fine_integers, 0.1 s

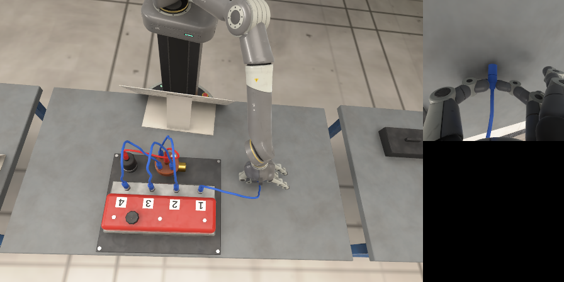R 597 495 31, 4 27 -96, -17 95 26, 11, tips 0 -20 157, 30 107 170, 0 14 160, -30 106 171. Base. Camera 955 244 1055, -43 2 -90, -18 98 11
59657,49465,3110,-2464,30413,4137,1085,0,-2004,15721,3034,10700,16980,0,1411,15975,-3034,10650,17054,0,0,0

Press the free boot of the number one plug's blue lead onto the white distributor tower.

59847,48906,5797,-2484,30231,4130,0,0,-243,14678,3034,9894,17486,0,-1410,14081,-3034,9900,17455,3,3,1
